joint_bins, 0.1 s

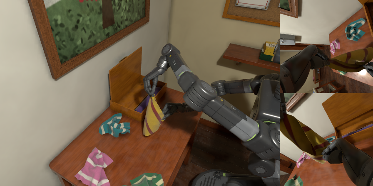R joints 57 22 -73 110 -1 -55 137, 513 104 152, 30 88 -37, 95 -32 1, 0, tips 15 42 125, 24 49 125, 3 48 126, -12 47 121, -28 49 109. L joints 122 8 -106 61 79 -113 60, 560 157 342, -32 42 -85, -85 -52 7, 0, tips 15 -46 125, 20 -56 127, 3 -47 126, -12 -47 122, -28 -49 109. Torso joints 262. Camera 237 894 982, 37 -69 -62, -88 -47 0

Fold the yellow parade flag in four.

136 134 126 132 143 126 120 0 128 128 128 128 128 128 128 128 128 128 128 128 128 128 128 128 132 126 133 131 130 135 0 128 128 128 128 128 128 128 128 128 128 128 128 128 128 128 128
